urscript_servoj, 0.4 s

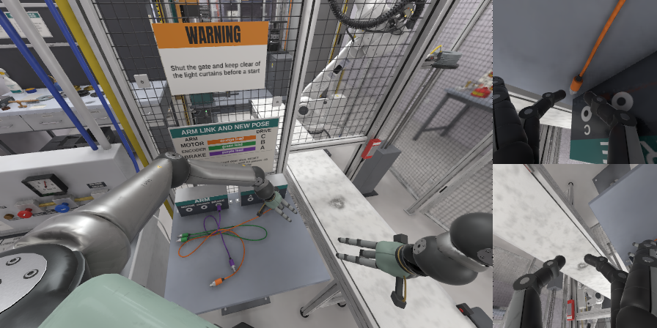R joints 104 57 -116 135 -69 -24 74, 451 -250 1085, 34 0 -94, 0 100 0, 29, tips 0 -24 145, 23 98 133, 0 22 147, -23 98 133. L joints 70 24 -102 74 -39 -23 17, 667 87 905, 43 -18 -89, 39 92 0, 28, tips 0 23 145, 23 -102 130, 0 -22 147, -23 -102 130. Torso joints 907. Base. Head 21 42. Camera 134 29 1640, 69 27 -67, 37 -93 0
servoj([1.8133, 1.0034, -2.0244, 2.3582, -1.2077, -0.4209, 1.2870]) # right
rq_move(197) # right
set_thumb([0.000, -0.024, 0.145]) # right
set_index([0.023, 0.098, 0.133]) # right
set_middle([0.000, 0.022, 0.147]) # right
set_ring([-0.023, 0.098, 0.133]) # right
servoj([1.2201, 0.4255, -1.7795, 1.2847, -0.6721, -0.3943, 0.3054]) # left
rq_move(199) # left
set_thumb([0.000, 0.023, 0.145]) # left
set_index([0.023, -0.102, 0.130]) # left
set_middle([0.000, -0.022, 0.147]) # left
set_ring([-0.023, -0.102, 0.130]) # left
set_torso([0.907])
set_base([0.000, 0.000, 0.0000])
set_head([0.3737, 0.7333])

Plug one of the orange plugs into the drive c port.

set_index([0.023, 0.103, 0.129]) # right
set_ring([-0.023, 0.103, 0.129]) # right
servoj([1.2165, 0.4195, -1.7765, 1.2769, -0.6754, -0.4048, 0.3177]) # left
rq_move(191) # left
set_thumb([0.000, 0.025, 0.145]) # left
set_middle([0.000, -0.024, 0.147]) # left
set_base([0.000, 0.000, -0.0001])
set_head([0.3708, 0.7320])
